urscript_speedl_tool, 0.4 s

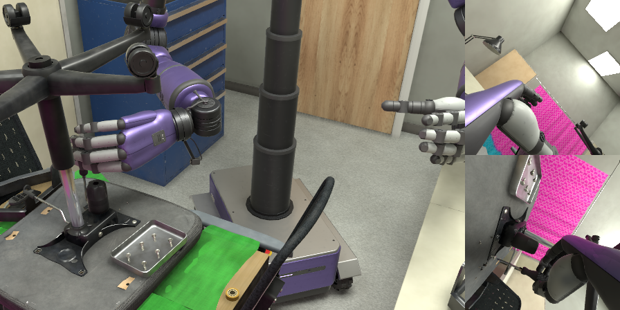R -369 696 1144, -97 18 17, -19 -10 -98, 26, tips 26 55 217, 37 106 219, 7 109 219, -22 105 212, -48 107 191. L 424 525 1064, -99 -10 -11, -13 24 96, 168, tips 26 18 216, 37 -182 218, 7 -183 219, -22 -184 213, -49 -181 180. Camera 1605, 1 52 86, 100 -2 0

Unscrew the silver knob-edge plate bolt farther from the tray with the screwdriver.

speedl(in_tool([0.012, -0.004, 0.001, 0.00, 0.00, 0.00]), a=5) # right
rq_move(237) # right
set_thumb([0.000, 0.000, 0.000]) # right
set_index([0.000, 0.000, 0.000]) # right
set_middle([0.000, 0.000, 0.000]) # right
set_ring([0.000, 0.000, 0.000]) # right
set_little([0.000, 0.000, 0.000]) # right
speedl(in_tool([0.000, 0.000, 0.000, 0.00, 0.00, 0.00]), a=5) # left
rq_move(0) # left
set_thumb([0.000, 0.000, 0.000]) # left
set_index([0.000, 0.000, 0.000]) # left
set_middle([0.000, 0.000, 0.000]) # left
set_ring([0.000, 0.000, 0.000]) # left
set_little([0.000, 0.000, 0.000]) # left
